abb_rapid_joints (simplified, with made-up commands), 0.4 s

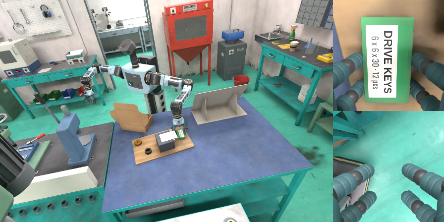R joints 128 81 -122 122 -87 82 -65, 421 -321 121, 17 4 -98, 26 -97 0, 30, tips 18 -23 131, 19 22 131, -19 23 131, -19 -23 131. L joints 115 118 -114 106 -107 83 -57, 303 592 28, 12 12 -99, 67 -74 0, 46, tips 19 29 131, 19 -33 131, -19 -33 131, -19 30 130. Torso joints 671. Base. Camera 1082 1155 936, -62 -52 -58, -57 81 -13
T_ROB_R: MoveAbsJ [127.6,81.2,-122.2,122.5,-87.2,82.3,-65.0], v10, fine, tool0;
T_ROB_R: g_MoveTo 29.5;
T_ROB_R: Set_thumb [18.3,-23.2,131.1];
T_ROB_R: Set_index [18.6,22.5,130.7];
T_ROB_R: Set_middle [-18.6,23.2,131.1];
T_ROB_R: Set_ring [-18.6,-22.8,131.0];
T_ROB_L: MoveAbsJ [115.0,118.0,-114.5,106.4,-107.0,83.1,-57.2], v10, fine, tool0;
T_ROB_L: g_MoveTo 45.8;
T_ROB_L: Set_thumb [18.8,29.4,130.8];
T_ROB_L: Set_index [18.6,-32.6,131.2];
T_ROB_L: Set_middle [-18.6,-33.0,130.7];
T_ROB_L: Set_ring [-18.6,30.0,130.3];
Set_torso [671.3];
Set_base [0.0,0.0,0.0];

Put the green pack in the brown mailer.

T_ROB_R: MoveAbsJ [127.6,81.2,-122.2,122.4,-87.2,82.3,-65.0], v10, fine, tool0;
T_ROB_R: g_MoveTo 29.4;
T_ROB_R: Set_thumb [18.2,-22.5,130.4];
T_ROB_R: Set_index [18.6,22.3,130.9];
T_ROB_R: Set_middle [-18.6,23.3,131.1];
T_ROB_R: Set_ring [-18.6,-22.5,130.7];
T_ROB_L: MoveAbsJ [117.0,121.9,-100.1,116.5,-103.0,99.6,-55.5], v200, fine, tool0;
T_ROB_L: g_MoveTo 30.8;
T_ROB_L: Set_thumb [19.0,11.7,126.6];
T_ROB_L: Set_index [18.6,-3.4,123.1];
T_ROB_L: Set_middle [-18.6,-14.5,126.8];
T_ROB_L: Set_ring [-18.6,14.2,127.3];
Set_base [-0.1,0.0,0.0];
